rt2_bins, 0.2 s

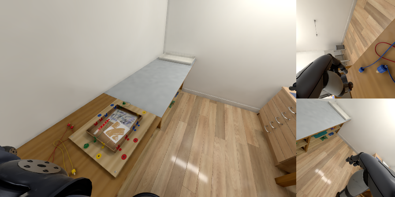R 460 -309 1279, 0 0 -100, 100 0 0, 96, tips 15 -12 123, 21 106 124, 4 106 125, -13 107 122, -28 104 102. L -7 467 881, 11 -69 -72, 99 11 5, 14, tips 16 -27 124, 15 -67 125, 6 -44 74, -10 -40 66, -21 -39 60. Base. Head 20 40. Camera 130 29 1445, 72 26 -64, 34 -94 0

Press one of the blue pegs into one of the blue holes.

0 128 128 128 128 128 128 0 128 128 128 128 128 128 128 128 128 128 128 128 128 128 128 120 128 117 112 131 105 218 128 128 128 128 128 128 128 128 128 128 128 128 128 128 128 128 128 128 128 128
